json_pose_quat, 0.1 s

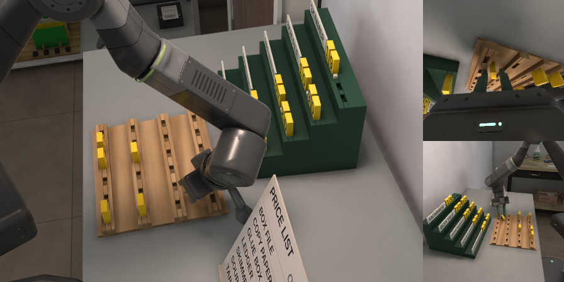R 463 -241 37, -3 58 -82, -100 -5 0, 26. Base. Camera 122 -880 901, 36 60 -72, 82 -57 -6
{"arm": {"position": [0.463, -0.241, 0.037], "rotation": [0.208, -0.689, 0.659, 0.220], "gripper": 0.026}, "base": [0.000, 0.000, 0.000]}

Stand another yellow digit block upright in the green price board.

{"arm": {"position": [0.463, -0.241, 0.036], "rotation": [0.208, -0.689, 0.659, 0.221], "gripper": 0.000}}
